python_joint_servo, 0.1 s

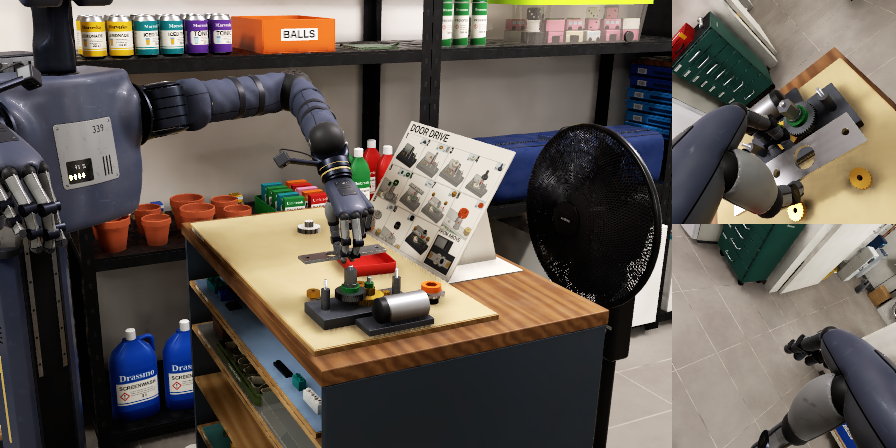R joints 3 113 14 121 96 -62 39, 454 -352 306, 0 0 -100, 100 0 0, 96, tips 15 -12 123, 21 106 124, 4 106 125, -13 107 122, -28 104 102. L joints 103 77 -114 121 75 -43 20, 480 284 107, 1 0 -100, -87 50 -1, 31, tips 14 -24 124, 24 -70 125, 6 -70 125, -10 -42 56, -22 -42 51. Torso joints 666. Base. Camera 1283 -883 590, -55 78 -29, 82 58 0
right.servo_j([0.049, 1.978, 0.247, 2.112, 1.680, -1.074, 0.685])
right.gripper.move(0.096)
right.move_thumb(0.015, -0.012, 0.123)
right.move_index(0.021, 0.106, 0.124)
right.move_middle(0.004, 0.106, 0.125)
right.move_ring(-0.013, 0.107, 0.122)
right.move_little(-0.028, 0.104, 0.102)
left.servo_j([1.804, 1.350, -1.986, 2.111, 1.306, -0.755, 0.341])
left.gripper.move(0.031)
left.move_thumb(0.014, -0.024, 0.124)
left.move_index(0.024, -0.070, 0.125)
left.move_middle(0.006, -0.070, 0.125)
left.move_ring(-0.010, -0.042, 0.056)
left.move_little(-0.022, -0.042, 0.051)
torso.move(0.666)
base.move(0.000, 0.000, 0.000)

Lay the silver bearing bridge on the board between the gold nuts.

right.servo_j([0.047, 1.978, 0.247, 2.112, 1.679, -1.073, 0.685])
left.servo_j([1.783, 1.417, -1.996, 2.150, 1.286, -0.742, 0.313])
left.gripper.move(0.016)
left.move_thumb(0.016, -0.041, 0.120)
left.move_index(0.023, -0.060, 0.123)
left.move_middle(0.006, -0.062, 0.122)
left.move_ring(-0.011, -0.042, 0.057)
left.move_little(-0.021, -0.041, 0.052)
